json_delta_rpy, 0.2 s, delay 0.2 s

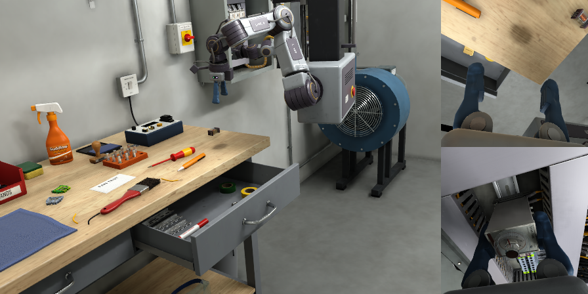R 626 -433 397, 98 -22 -1, 1 0 100, 46. L 290 331 350, 11 -8 -99, 10 -99 9, 72. Base. Camera -362 1609 666, 44 -84 -33, -90 -43 -9

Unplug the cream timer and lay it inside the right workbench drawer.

{"right": {"position": {"x": -17.9, "y": 3.6, "z": 0.1}, "grip": 0.51}, "base": {"forward": -0.4, "left": 0.0, "turn_left": -0.1}}
